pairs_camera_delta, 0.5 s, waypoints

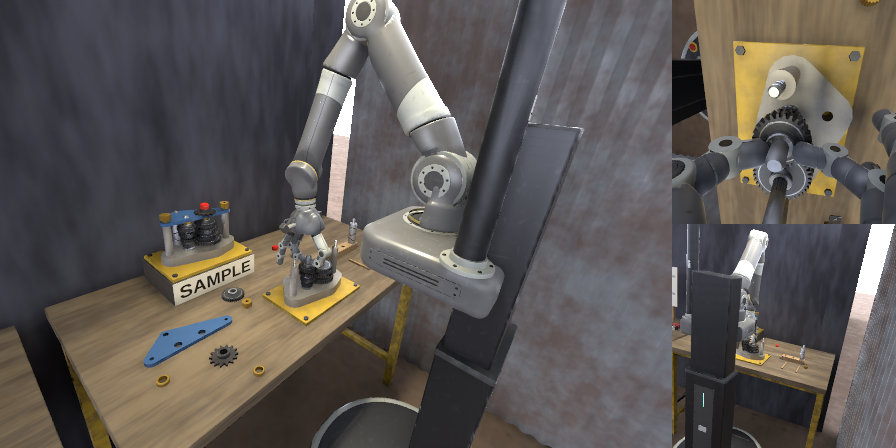R -86 120 930, 1 96 29, -78 -17 60, 20, tips 0 -26 158, 30 94 177, 0 18 160, -30 95 176. Base. Camera 589, 9 -92 -37

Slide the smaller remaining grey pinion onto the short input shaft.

position x=+0 y=-1 z=+0 grip=+8 thumb thumb_x=+0 thumb_y=-5 thumb_z=+0 index index_x=+0 index_y=+0 index_z=+0 middle middle_x=+0 middle_y=+5 middle_z=+0 ring ring_x=+0 ring_y=+0 ring_z=+0 | base forward=+0 left=+0 turn_left=+0.0
